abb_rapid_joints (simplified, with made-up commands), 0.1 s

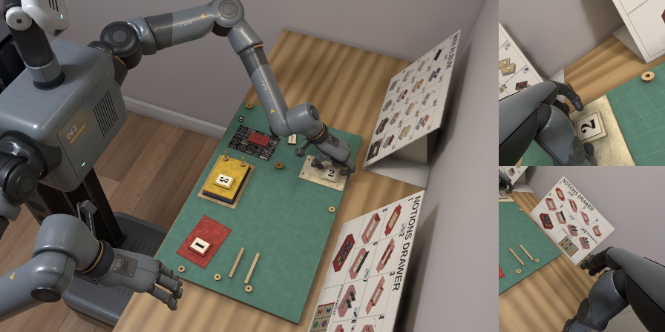R joints 5 75 28 119 -96 90 -169, 439 -302 305, -1 0 -100, 97 25 0, 96, tips 17 -13 122, 29 106 123, 6 107 125, -18 107 121. L joints 73 68 -99 94 46 -42 81, 676 300 35, 0 1 -100, -98 -20 0, 34, tips 17 -12 111, 27 -81 112, 6 -44 75, -13 -40 66. Torso joints 641. Base. Camera 760 -568 1205, -22 55 -81, 93 38 0
T_ROB_R: MoveAbsJ [5.2,75.0,27.9,119.0,-95.5,89.8,-168.9], v10, fine, tool0;
T_ROB_R: g_MoveTo 96.0;
T_ROB_R: Set_thumb [16.9,-12.7,121.9];
T_ROB_R: Set_index [29.1,106.0,123.5];
T_ROB_R: Set_middle [5.6,107.0,124.6];
T_ROB_R: Set_ring [-18.0,106.8,121.1];
T_ROB_L: MoveAbsJ [73.2,68.1,-99.2,93.6,46.2,-41.7,81.4], v10, fine, tool0;
T_ROB_L: g_MoveTo 33.6;
T_ROB_L: Set_thumb [17.0,-12.3,110.9];
T_ROB_L: Set_index [27.0,-80.8,112.1];
T_ROB_L: Set_middle [5.6,-43.9,74.9];
T_ROB_L: Set_ring [-13.1,-40.0,66.4];
Set_torso [640.9];
Set_base [0.0,0.0,0.0];

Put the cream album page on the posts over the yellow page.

T_ROB_R: Set_thumb [16.8,-12.7,121.9];
T_ROB_L: MoveAbsJ [72.1,67.2,-99.1,92.5,45.1,-40.9,81.9], v60, fine, tool0;
T_ROB_L: g_MoveTo 33.0;
T_ROB_L: Set_thumb [17.1,-12.7,110.7];
T_ROB_L: Set_index [27.0,-79.9,111.1];
T_ROB_L: Set_middle [5.6,-44.0,74.4];
T_ROB_L: Set_ring [-13.3,-40.0,66.5];
